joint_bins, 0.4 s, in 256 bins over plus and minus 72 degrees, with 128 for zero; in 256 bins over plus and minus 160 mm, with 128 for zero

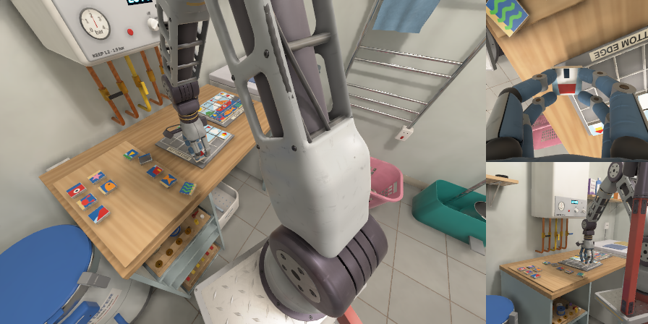R joints -5 28 117 0 35 0, 776 41 873, 0 0 -100, 100 9 0, 28, tips 18 -21 146, 18 23 147, -18 24 147, -18 -24 147. Torso joints 376. Base. Camera 291 148 1345, 56 -35 -75, -53 -85 0

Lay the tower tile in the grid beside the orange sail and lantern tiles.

144 139 110 129 134 82 27 128 128 128 128 128 128 128 128 128 128 128 128 128 128 128 128
